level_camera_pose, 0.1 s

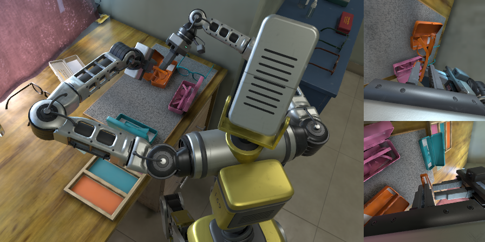R 10 791 873, -54 69 -49, -36 -71 -61, 3. L -32 780 858, 40 71 58, 36 -71 61, 22. Base. Camera 961, 8 78 62, 100 -10 0
R502698468446569451464429439003 L492695465540571558536429561022 B500500500

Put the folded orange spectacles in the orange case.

R502698468447569451464429439000 L489694465547570554537429561022
